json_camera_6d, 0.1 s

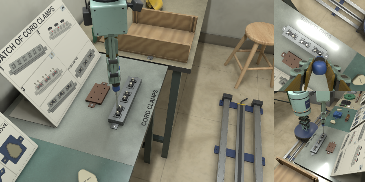R -70 -58 763, 0 70 71, 16 71 -69, 32. Camera 726, 0 -70 -71
{"arm": {"position": [-0.070, -0.058, 0.763], "rotation": [0.988, -0.110, 0.110, 0.156, 0.705, -0.692], "gripper": 0.032}}

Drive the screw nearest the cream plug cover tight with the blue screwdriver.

{"arm": {"position": [-0.071, -0.057, 0.762], "rotation": [0.871, -0.350, 0.346, 0.492, 0.622, -0.609], "gripper": 0.000}}
